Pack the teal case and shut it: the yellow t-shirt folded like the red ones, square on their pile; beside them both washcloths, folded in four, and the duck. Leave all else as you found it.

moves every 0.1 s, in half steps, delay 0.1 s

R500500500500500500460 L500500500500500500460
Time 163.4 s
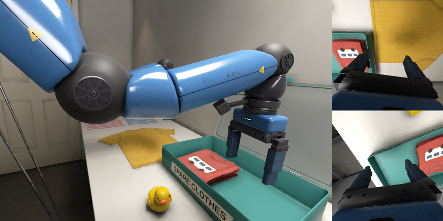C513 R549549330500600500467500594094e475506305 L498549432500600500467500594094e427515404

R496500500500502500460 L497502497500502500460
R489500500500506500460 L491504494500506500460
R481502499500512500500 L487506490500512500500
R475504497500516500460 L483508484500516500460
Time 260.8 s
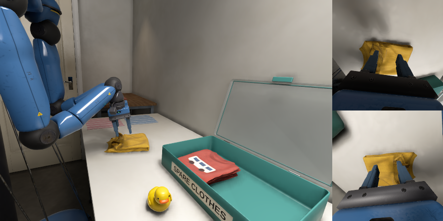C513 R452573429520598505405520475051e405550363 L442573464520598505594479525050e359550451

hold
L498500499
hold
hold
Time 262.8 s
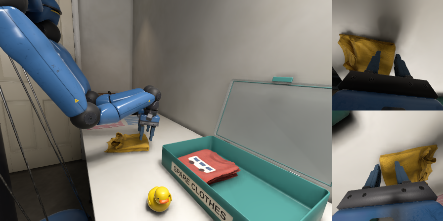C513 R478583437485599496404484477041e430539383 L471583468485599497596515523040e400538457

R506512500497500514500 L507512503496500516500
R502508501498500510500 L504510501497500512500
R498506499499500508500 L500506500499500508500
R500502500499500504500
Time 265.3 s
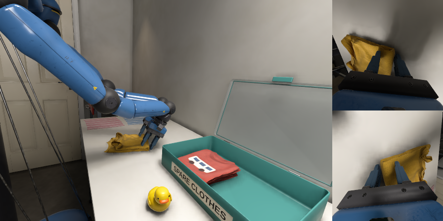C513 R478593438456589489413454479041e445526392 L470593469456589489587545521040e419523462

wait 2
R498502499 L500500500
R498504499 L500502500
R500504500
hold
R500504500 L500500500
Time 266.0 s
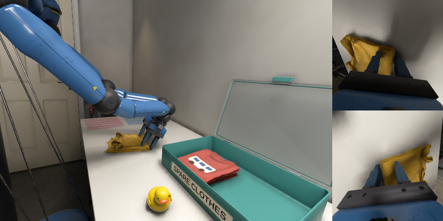C513 R478593438456589489414454479040e445526393 L470593469456589489587545521040e420523462

L500502500
R500502500
hold
L500502500
R500504500
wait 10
R500504500500500500497 L500502500500500500497
R502504501
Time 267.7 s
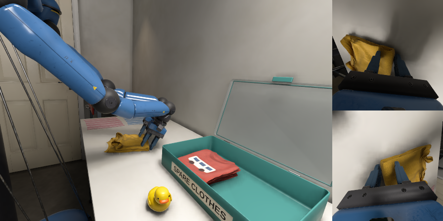C513 R478593438456589489413455479040e445526392 L470593469456589489587545521040e420523462

L502504501
R502504501 L502504501499500502497
R502504501500500500497 L504502501
L504502501500500500497
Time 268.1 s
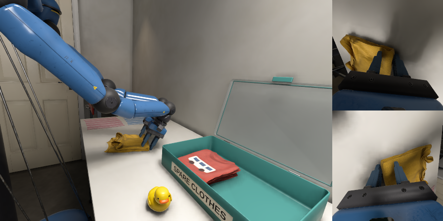C513 R479594438456589489413455479033e445526393 L471594469456589489586546521033e420522462

R502502501500500500497
R504504501 L502502501500500500497
R504504501500500500497 L502504501
L502502501500500500497
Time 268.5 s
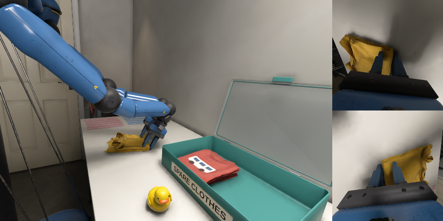C513 R479594438456589489413455479027e446526393 L471594469456589489586546521027e421521462

R502504501500500500497 L504502501
R504504501 L504502501500500500497
R504504501500500500497 L504504501
L504504501500500500497
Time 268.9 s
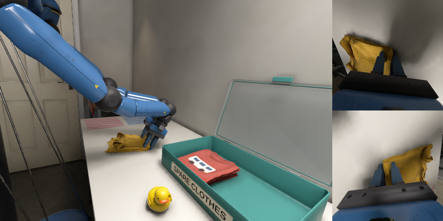C513 R479595438456589489414454479020e447525393 L471594469456589489586546521021e422520462

R503502499500500500497
R504504500 L504502501501500498497
R504502501500500500497
R504504501 L502504501500500500497
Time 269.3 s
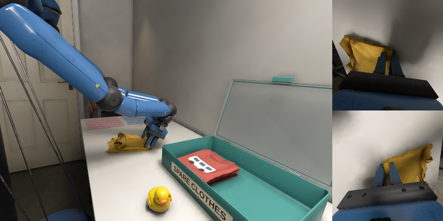C513 R480595438455589489414454479015e447524394 L472595469456589489587545521016e423519462

R502502501501500498497
R502502501 L502502501500500500497
hold
hold
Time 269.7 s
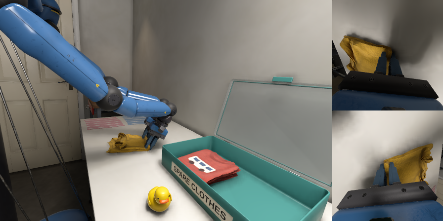C513 R480595438456589489414454479013e447524394 L472595469456589489586546521013e423518462

hold
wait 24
R500502500500502500496 L502502501500500500496
hold
hold
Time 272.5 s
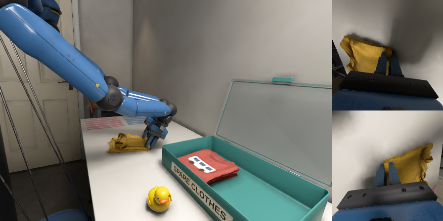C513 R480595438456589490413454479013e448524394 L472595469455589489586546521013e424518462

L500502500
hold
L500502500501500498497
hold
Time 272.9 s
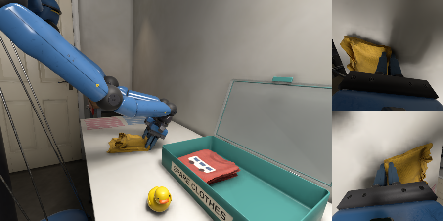C513 R480595438455589490414454479011e448524394 L472595469456589489586546521010e424518463

R502504501500500500497
L500504500
R500504500499500497497
hold
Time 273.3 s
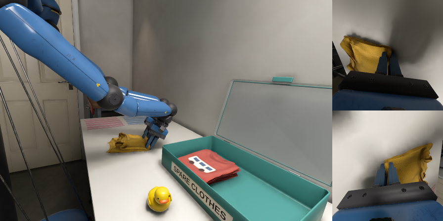C513 R480595438455589490414454479010e448523394 L472595469456589489587545521010e423518462

R500504500500500500500
hold
hold
hold
hold
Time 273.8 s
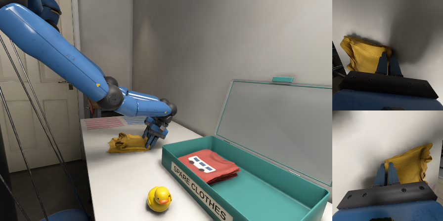C513 R480595438455589489414454479010e448523394 L472595469456589489587545521010e423518462

R501502498501500496500 L498500499501500498500
R499498497501498492500 L498496499500500496500
R496492499503498488500 L498490499501500492497
R496484500503500486497 L496484500503500486500
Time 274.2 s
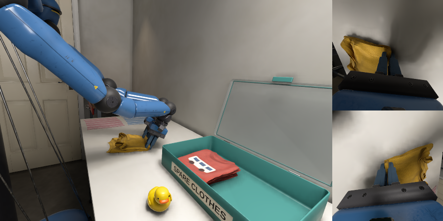C513 R480594438459590490412457478010e446526393 L472594469458590489588543521010e421521462

R494476498504500484500 L492478499505500483500
R493472497504500480500 L490472498505500483500
R490470498505500478500 L491468496506500481500
R490468498505500478500 L491468496506500479500
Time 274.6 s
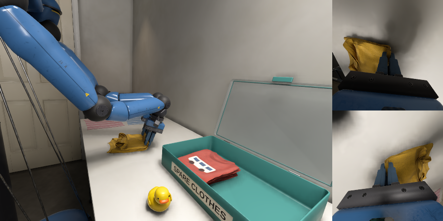C513 R479589438471596493407470477009e438533388 L471589469470595492592531523009e411531460

R489466496505500478500 L490470498505500476500
R488468497506500479500 L490470498505500476500
R486468497506500479500 L486470497507500477500
R484468496505500478500 L484468496506500479500
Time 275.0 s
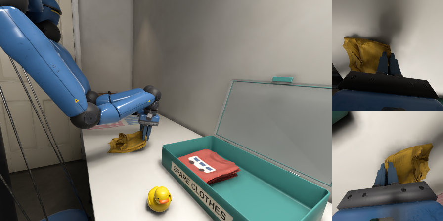C513 R477581437488599497404487476009e430539384 L469582468488599497596512524009e400538458

R484468496505500476500 L484466496505500478500
R486468497505500476500 L484464496505500478500
R486468497505500478500 L484466496506500479500
R486466497505500478500 L486466497506500479500
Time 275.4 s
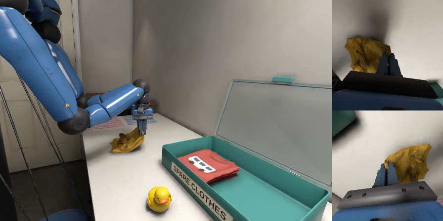C513 R473574436506600501403506476009e422543379 L465574467505600501597495524009e389544456

R489464496505500478500 L486464497505500478500
R488462497505500476500 L488462497505500478500
R488460497507500477500 L488462497506500479500
R488458497506500479500 L488460497507500477500
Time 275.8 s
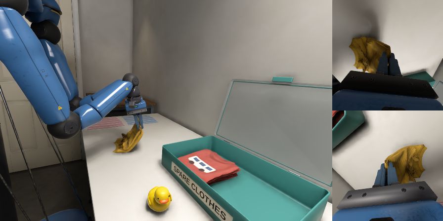C513 R470566436523597505406524477009e416546376 L462566467522597505595478523009e381547454

R488458497505500478500 L488458497505500476500
R488458497505500476500 L488456497505500478500
R488458497505500478500 L488458497506500479500
R491460496504500480500 L490460498506500481500
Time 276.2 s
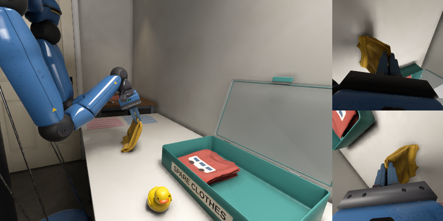C513 R468557435539592510411540478008e411547373 L460556466538592509589461522009e373549453

R493466497505500483500 L492466499504500484500
R493472497503500486500 L494472498503500486500
R496478499502500490500 L494478498503500488500
R498484499501500492500 L496484499501502492500
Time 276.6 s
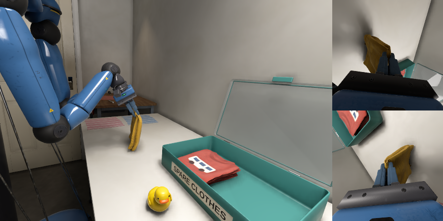C513 R466549435550586512417551479008e409548371 L458549466549586512584450521009e368550452

R497492501 L498492499
L500498500501500498500
hold
hold
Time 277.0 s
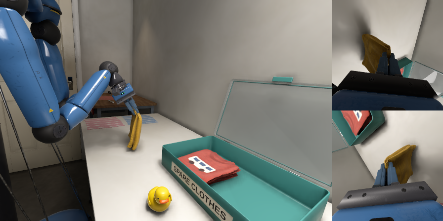C513 R466548435552585512418553480008e408548371 L458548466552585512582447520008e367550452

hold
hold
hold
hold
hold
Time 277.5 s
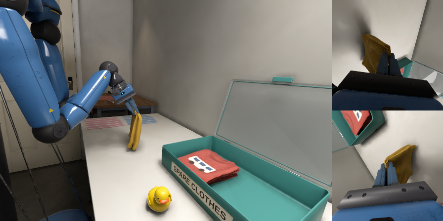C513 R466548435552585512418553480008e408548371 L458548466552585512582447520008e367550452

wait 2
R500494500 L500496500
R500486500e500486500 L500486500e502486501
R500474500e499472497 L500474500e500472500
R500462500e499462497 L498462499e500462500
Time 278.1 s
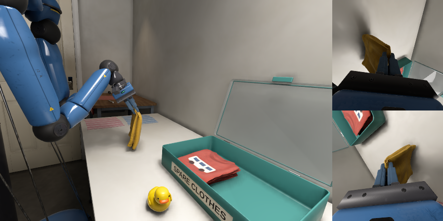C513 R466546435552585512418553480008e408547371 L458546466552585512582447520008e367549452

R499452497e501458503 L498452499e506458500
R498448499e502458505 L500448500e508458501
R500456500e501460503 L500456500e504460500
R500460500e500462500 L500460500e502460501
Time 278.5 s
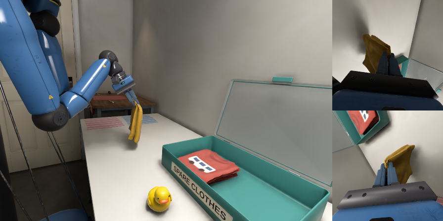C513 R466535435552585512418553480008e408538372 L458535466552585512582447520008e368540452

R500460500e500460500 L500460500e500460500
R500458500e500460500 L500460500e500460500
R500462500e499460497 L498462499e498460499
R500460500e499460497 L498460499e500460500
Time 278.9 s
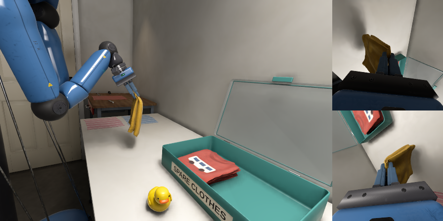C513 R466527435552585512418553480008e409529372 L458527466552585512582447520008e368531452

R498460499e500460500 L500458500e502460501
R500460500e499460497 L500460500e502460501
R500462500e499460497 L500462500e500460500
R501460498e499460497 L500462500e500460500
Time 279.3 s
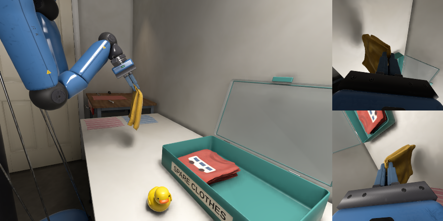C513 R466518435552585512418553480008e409521372 L458518466552585512582447520008e368522452

R500460500e500460500 L500460500e500460500
R500464500e497460497 L500464500e498460499
R498476499e495464491 L500474500e490464498
R498488499e497480492 L498488499e492480499
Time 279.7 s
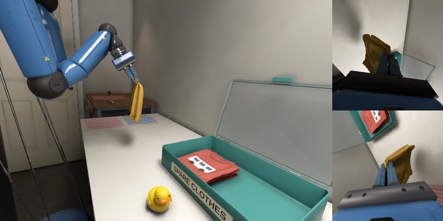C513 R466510435552585512418553480008e408512372 L458510466552585512582447520008e368514452

R500496500
hold
hold
hold
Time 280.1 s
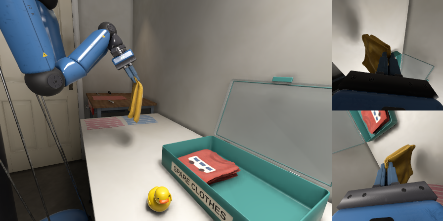C513 R466509435552585512418553480008e408509371 L457509466552585512582447520008e366511452

hold
hold
hold
hold
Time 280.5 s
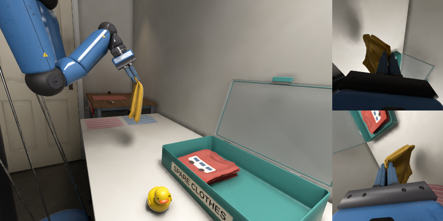C513 R466509435552585512418553480008e408509371 L458509466552585512582447520008e367511452

hold
hold
hold
hold
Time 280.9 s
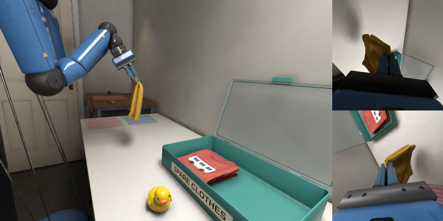C513 R466509435552585512418553480008e408509371 L458509466552585512582447520008e367511452

hold
hold
B500497501
B501490502
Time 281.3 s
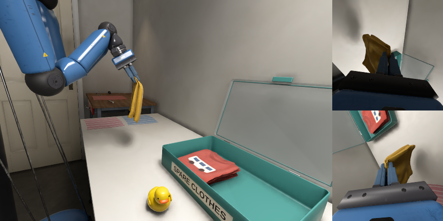C513 R466509435552585512418553480008e408509371 L458509466552585512582447520008e367511452

B503480503
B506470504
B508461506
B509453507
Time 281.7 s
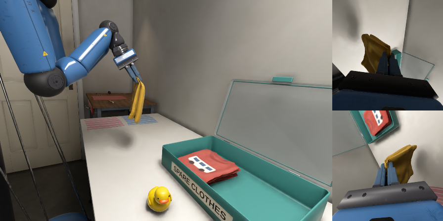C513 R470509428552584513418553479008e413509365 L462509459552585512582447521008e370511445

B510447508
B511442509
B512439510
B512437510
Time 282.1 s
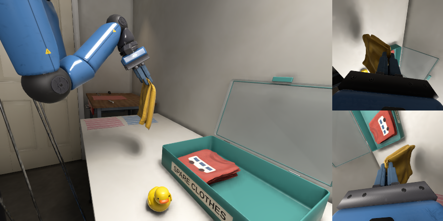C513 R484509410551585514419553477008e427509347 L475509441551585514582447523008e383511426

B512436510
B512437510
B512439510
B511444509
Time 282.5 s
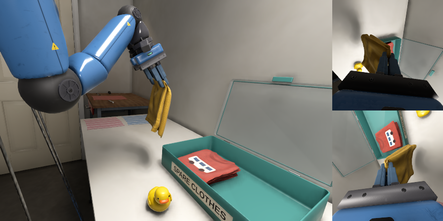C513 R500509390551585516419553474008e445509326 L490509421551585516581447525008e398511403

L499500504 B510449508
L496500505500500500497 B508456507
B506464506
B505473504
